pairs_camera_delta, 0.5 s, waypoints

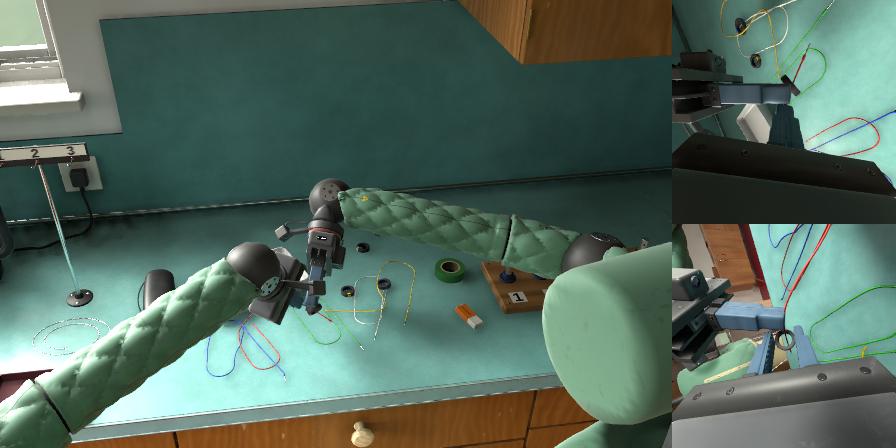R -45 144 1246, -18 91 -38, -1 39 92, 28. L -74 141 1243, 27 33 90, -39 89 -22, 0. Camera 889, -2 -83 -56

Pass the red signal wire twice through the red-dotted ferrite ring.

R: position x=-5 y=-3 z=+1 rotation rx=+0.7 ry=+0.1 rz=+1.2 grip=-10 | L: position x=-2 y=-1 z=-3 rotation rx=+0.0 ry=+0.0 rz=-0.1 grip=+15
